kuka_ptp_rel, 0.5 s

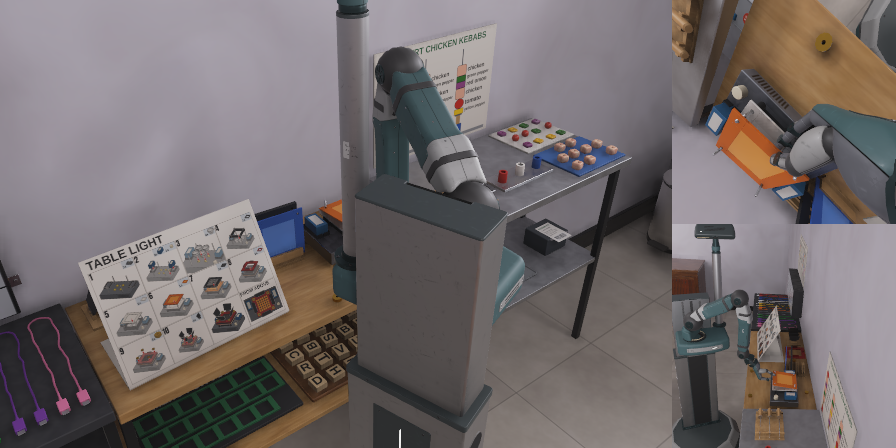R joints -59 51 132 -51 169, 324 427 112, 41 91 -10, 9 -15 -98, 1, tips 16 38 124, 22 54 126, 5 53 125. Torso joints 733. Base. Camera -871 -412 1033, 66 52 -54, 60 -80 -3

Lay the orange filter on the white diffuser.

PTP_REL {A1 0.03, A2 0.07, A3 -0.06, A4 0.04, A5 -0.02}
GRIP(18.3)
SET_thumb({thumb_x -1.0, thumb_y -8.2, thumb_z 0.5})
SET_index({index_x -0.3, index_y 7.7, index_z 0.0})
SET_middle({middle_x -1.1, middle_y 12.7, middle_z 0.6})
